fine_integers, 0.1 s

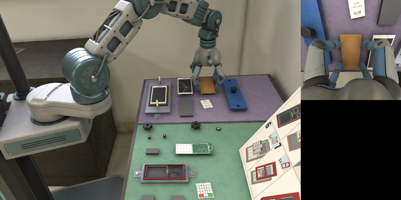R 654 74 26, 0 0 -100, -45 89 0, 84, tips 0 -52 157, 51 0 157, 0 51 157, -51 0 157. Base. Camera 260 -788 579, 14 82 -55, 97 -23 -9
65397,7402,2626,-7275,30557,16,8354,0,-5151,15707,5137,0,15750,0,5103,15710,-5133,0,15713,0,0,0

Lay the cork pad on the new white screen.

65416,7464,2623,-7274,30552,15,7799,0,-4551,15707,4537,0,15750,0,4603,15710,-4533,0,15713,-5,0,0
